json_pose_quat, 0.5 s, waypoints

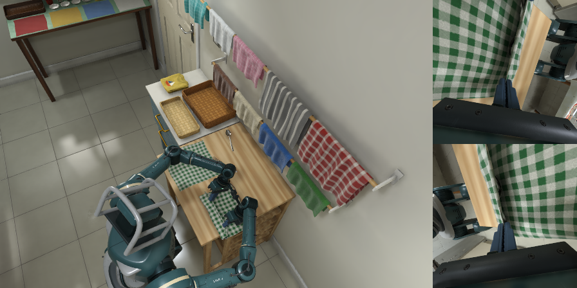R 421 -22 46, -52 9 -85, 85 0 -52, 2. L 426 138 49, -50 -9 -86, -86 1 51, 2. Base. Camera 72 -460 1510, 30 50 -81, 88 -48 3
{"right": {"position": [0.421, -0.022, 0.046], "rotation": [0.222, -0.687, -0.673, 0.160], "gripper": 0.002}, "left": {"position": [0.426, 0.138, 0.049], "rotation": [0.218, 0.688, -0.675, -0.153], "gripper": 0.002}, "base": [0.000, 0.000, 0.000]}

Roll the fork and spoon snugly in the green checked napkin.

{"right": {"position": [0.435, -0.022, 0.032], "rotation": [0.258, -0.678, -0.657, 0.203], "gripper": 0.003}, "left": {"position": [0.440, 0.138, 0.035], "rotation": [0.257, 0.678, -0.660, -0.196], "gripper": 0.003}}
